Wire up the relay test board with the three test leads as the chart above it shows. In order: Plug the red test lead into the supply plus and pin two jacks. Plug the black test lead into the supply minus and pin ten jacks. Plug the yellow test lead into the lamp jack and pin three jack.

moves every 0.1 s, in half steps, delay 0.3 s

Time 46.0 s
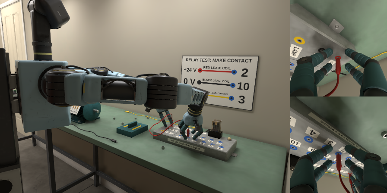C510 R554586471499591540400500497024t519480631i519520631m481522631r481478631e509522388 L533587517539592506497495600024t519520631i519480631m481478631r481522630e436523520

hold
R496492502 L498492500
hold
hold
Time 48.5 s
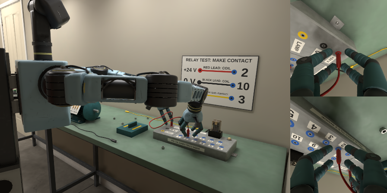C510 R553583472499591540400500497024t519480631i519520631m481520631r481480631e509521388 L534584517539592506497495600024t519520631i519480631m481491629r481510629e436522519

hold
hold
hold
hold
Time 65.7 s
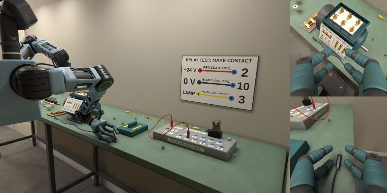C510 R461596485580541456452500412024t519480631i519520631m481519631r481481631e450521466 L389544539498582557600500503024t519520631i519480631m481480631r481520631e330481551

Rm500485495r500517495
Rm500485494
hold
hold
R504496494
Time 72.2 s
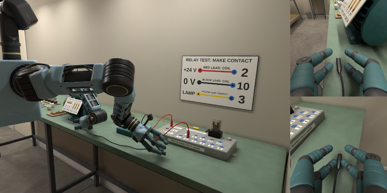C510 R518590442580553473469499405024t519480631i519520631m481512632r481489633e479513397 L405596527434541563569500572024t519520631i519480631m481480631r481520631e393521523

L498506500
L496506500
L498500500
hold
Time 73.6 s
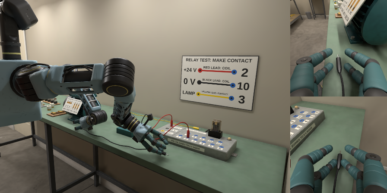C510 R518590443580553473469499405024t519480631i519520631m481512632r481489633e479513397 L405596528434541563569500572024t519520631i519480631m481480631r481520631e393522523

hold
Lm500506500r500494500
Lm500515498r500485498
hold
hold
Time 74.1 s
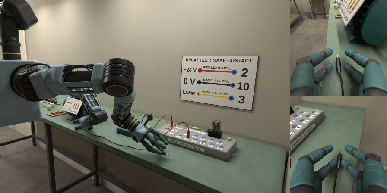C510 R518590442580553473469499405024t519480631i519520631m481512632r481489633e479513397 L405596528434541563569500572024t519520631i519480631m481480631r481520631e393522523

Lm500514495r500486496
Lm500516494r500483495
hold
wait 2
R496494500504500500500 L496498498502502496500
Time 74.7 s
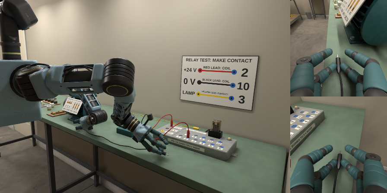C510 R518590442580553473469499405024t519480631i519520631m481512632r481489633e479513397 L405596528434541563569500572024t519520631i519480631m481488632r481511632e393522523

R496490498508500501500e496506474 L496492498501504490500
R496480498514498501500e491514455 L496482496503506482500
R498472494520498503500e483518435 L496472494502510474500
R498464494526498504500e476522419 L495464492502512466500
R497460492530498506500e470524414 L495460492499512460500
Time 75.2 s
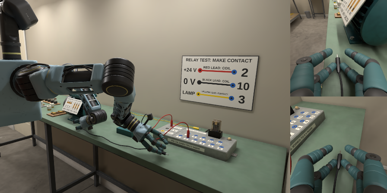C510 R518589443580554474469501405024t519480631i519520631m481512632r481489633e479513396 L405596528436542564570498571024t519520631i519480631m481488632r481510633e393521523

R497454492533498508500e464522416 L496456494497512458500
R497452492533500510500e465520424 L496452494493510458500
R498444494531502512500e461516435 L499442490491508461500
R498434494529504512500 L505428486491506463500
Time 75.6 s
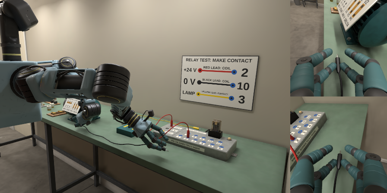C510 R518584442579560483469514406024t519480631i519520631m481512632r481489633e475517382 L405590527449552569573484566024t519520631i519480631m481488632r481510633e390511527

R496418494527506512500 L513412481492502467500
R494408494525508514500 L516396477492500469500
R492400495523508516500 L520386474492496472500
R492394497521510517500 L522380474492494474500e451426493
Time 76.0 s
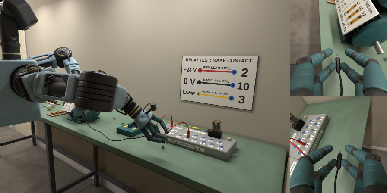C510 R518575441574567495467529410024t519480631i519520631m481512632r481489633e468520370 L406581525468566568571469563024t519520631i519480631m481488632r481510633e383497533

R492392497521510517500 L524378472490494477500e451422481
R492394497519510517500 L524378472490494477500
R492402497517510515500 L522386472490494479500
R492412499513510515500 L518400477491494481500e461456485
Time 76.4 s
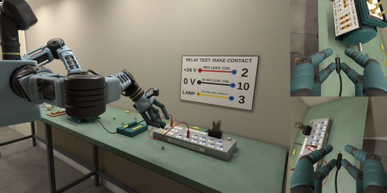C510 R517558440567574502459539417024t519480631i519520631m481512632r481489633e464520364 L410562521481574564564459566024t519520631i519480631m481488632r481510633e374485534

R494434500509508511500 L513426483491496487500e471462480
R496454500507506508500 L507450489493496490500e478470479
R496476498 L504472494498498496500e489484487
Le497494492
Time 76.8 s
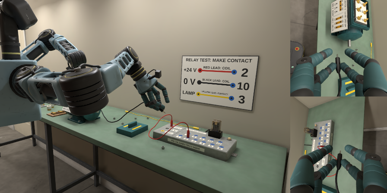C510 R516541440560580507451543425024t519480631i519520631m481512632r481489633e464517365 L414542515489580559555455570024t519520631i519480631m481488632r481510633e366474532

hold
hold
hold
hold
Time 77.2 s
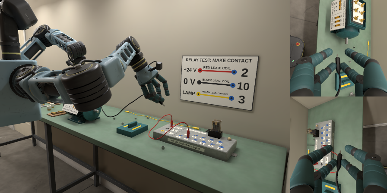C510 R515535439557582508447543427024t519480631i519520631m481512632r481489633e465516366 L416535514492582557553455572024t519520631i519480631m481488632r481510633e363470529

R496498500
hold
B505498500
B513494500
B523490500
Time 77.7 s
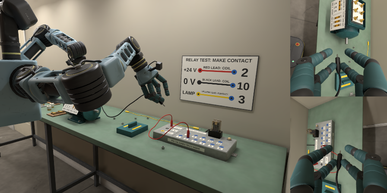C510 R515535440557582507447543427024t519480631i519520631m481512632r481489633e465516366 L416535514491582557553455572024t519520631i519480631m481488632r481510633e363470529

B532486500
B540483500
B547479500
B552477500
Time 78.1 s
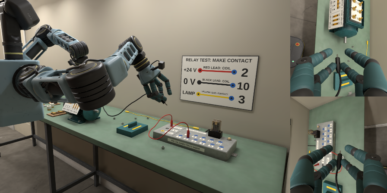C510 R519535441557582508447544427024t519480631i519520631m481512632r481489633e470516368 L420535515492582557553455572024t519520631i519480631m481488632r481510633e368470530

B556476500
R498498500 B558475500
B559474500
B559474501
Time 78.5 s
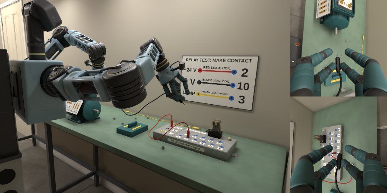C510 R540535448557582507447544427024t519480631i519520631m481512632r481489633e490516375 L440535523491582557553455572024t519520631i519480631m481488632r481510633e388470537

B556476500
B551478500
B545480500
B539483500
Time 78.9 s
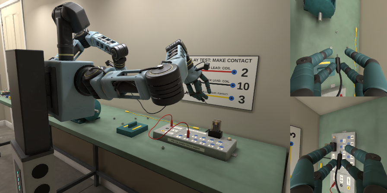C510 R565535458557582507447543427024t519480631i519520631m481512632r481489633e515516384 L466536532491582557553455572024t519520631i519480631m481488632r481510633e413470547

B531487500
B522491500
B512495500
hold
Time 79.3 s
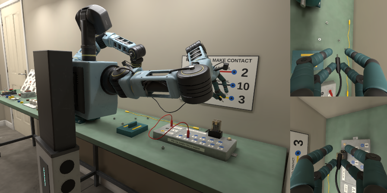C510 R585535465557582507447543427024t519480631i519520631m481512632r481489633e535516391 L486536539491582557553455572024t519520631i519480631m481488632r481510633e432470554

hold
hold
hold
hold
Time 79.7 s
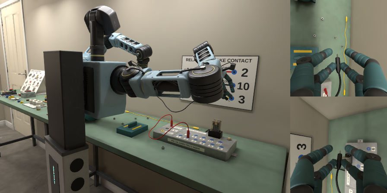C510 R592535468557582507447543427024t519480631i519520631m481512632r481489633e541516394 L493536542491582557553455572024t519520631i519480631m481488632r481510633e439470556

hold
hold
hold
hold
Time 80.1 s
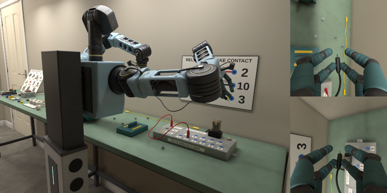C510 R591535467557582507447543427024t519480631i519520631m481512632r481489633e541516394 L492536542491582557553455572024t519520631i519480631m481488632r481510633e439470556

hold
hold
hold
hold
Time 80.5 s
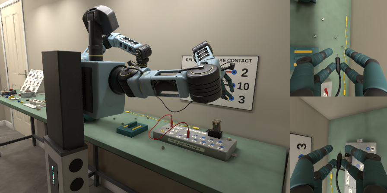C510 R591535467557582507447544427024t519480631i519520631m481512632r481489633e541516394 L492535542491582557553455572024t519520631i519480631m481488632r481510633e439470556

hold
R496502500504500502500 L500502496500500496500
R496508498508502503500 L505508492499500492500
R494516496516504505500 L515518481499500482500
R492524495523506508500 L522526472496500474500
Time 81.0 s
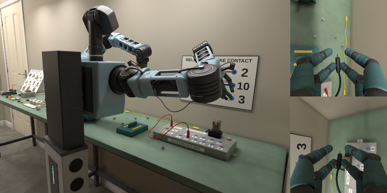C510 R591535467557582507447543427024t519480631i519520631m481512632r481489633e541516394 L492535542491582557553455572024t519520631i519480631m481488632r481510633e439470556

R490532495529508514500 L529534464494500466500
R488538495533508518500 L535540459489500463500
R488542495534510522500 L541544457485498461500
R488546497534512526500 L543544457481498461500
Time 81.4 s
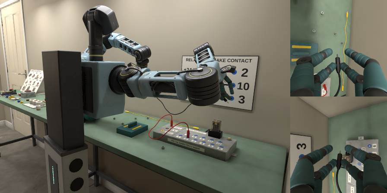C510 R591538467555583513444548432024t519480631i519520631m481512632r481489633e539518391 L495538539498582557549451572024t519520631i519480631m481488632r481510633e440470555

R488546497530512528500 L545546455475498464500
R488546497528512530500 L545546455473498466500
R486546497524512532500 L547546455470496468500
R486546497523514534500 L547546453468496472500
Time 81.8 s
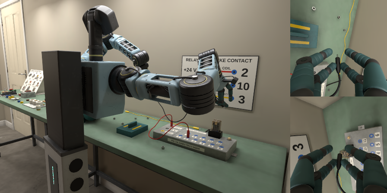C510 R589547466544585528433552448024t519480631i519520631m481512632r481489633e533524385 L504547530519585549535447578024t519520631i519480631m481488632r481510633e444472555

R486546497519514537500 L549546452464496476500
R486546497515516537500 L551546450463496481500
R484548499511516537500 L551548452461494485500
R484548499507516536500 L549548452461494487500
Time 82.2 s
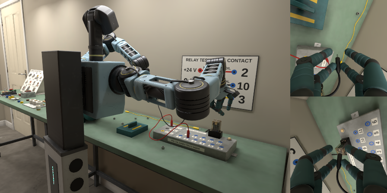C510 R587554466531587538421546459024t519480631i519520631m481512632r481489633e530526383 L512554523532587537525455586024t519520631i519480631m481488632r481510633e447476555

R486550499504514532500e509506509 L541550461465494490500
R488550499502512528500e509504507 L532552470472496494500
R492554501502510522500 L521556480478496498500
R494558498501508518500 L509558489482498497500
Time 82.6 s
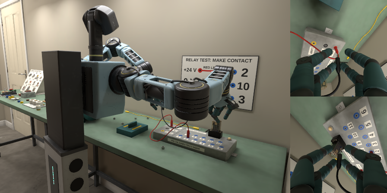C510 R584563466515589542409529471024t519480631i519520631m481512632r481489633e530526383 L521563514540590518518473595024t519520631i519480631m481488632r481510633e453483557

R496554500501506512500 L502554498486498497500e512530505
R496546500501504508500 L498548500490498499500
R496534500500504506500 L496536500492498499500
R496522498500502504500 L498524500
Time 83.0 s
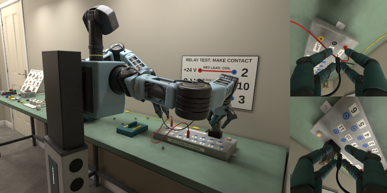C510 R583573466504590543404515477024t519480631i519520631m481512632r481489633e532526384 L526573509541591506515487598024t519520631i519480631m481488632r481510633e457490558

hold
R496504500
L496500500
R498498500
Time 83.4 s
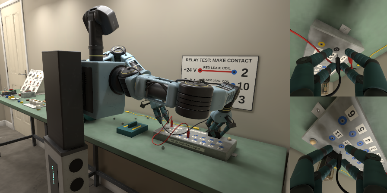C510 R583580466501590543403510479024t519480631i519520631m481512632r481489633e532526384 L526580509542591501514492599024t519520631i519480631m481488632r481510633e458494559

hold
hold
R496500500498500498500 L496502500500500504500
R496502500496500498500 L496504500500500506500
R496504500494500498500 L496506500500500506500
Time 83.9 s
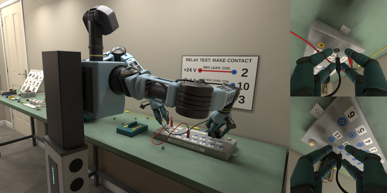C510 R583581466500590543403510479024t519480631i519520631m481512632r481489633e532526385 L526581509542591501514492599024t519520631i519480631m481488632r481510633e458494559

R496504500 L496508498500500506500
R496506500 L498508500
R496506500 L498508500
R496506500 L496508500
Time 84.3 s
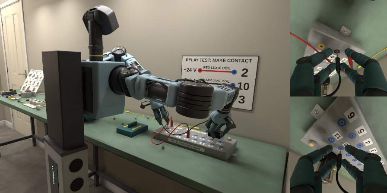C510 R583581466501591541403510479024t519480631i519520631m481512632r481489633e533526385 L526581509540592501514493599024t519520631i519480631m481488632r481510633e459495559

R498506500 L496508500
R498506500 L496506500
R498506500 L498506500
R496504500 L498506500
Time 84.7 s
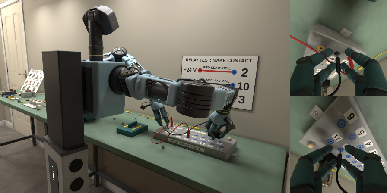C510 R583583466501592540403510479024t519480631i519520631m481512632r481489633e533526385 L526583509538592501514493599024t519520631i519480631m481488632r481510633e459496559

R496504500
L496504500
hold
hold
